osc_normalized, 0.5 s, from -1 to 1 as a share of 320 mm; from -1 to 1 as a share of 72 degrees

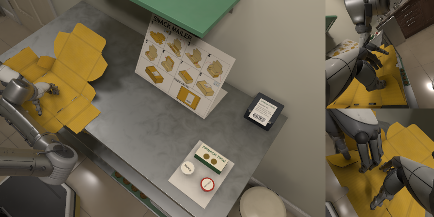R 460 5 874, -10 0 -99, 91 41 -9, 104, tips 9 -10 133, 25 111 135, 7 114 134, -11 113 131. L 424 94 896, 8 -23 -97, -26 93 -25, 43, tips 14 -22 133, 24 -81 135, 6 -82 135, -11 -84 131. Base. Camera 278 -821 1872, 41 33 -85, 62 -78 0

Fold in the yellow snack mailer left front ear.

[0.063, -0.152, 0.165, 0.075, -0.101, 0.154, -0.47, 0.010, 0.050, 0.004, 0.000, -0.048, 0.003, -0.005, -0.069, 0.003, 0.000, -0.047, 0.000, 0.192, 0.037, -0.045, 0.259, 0.175, 0.153, 0.04, -0.003, 0.036, 0.005, 0.001, -0.018, 0.002, 0.000, -0.011, 0.002, 0.000, 0.000, 0.000, 0.000, 0.000, 0.000]
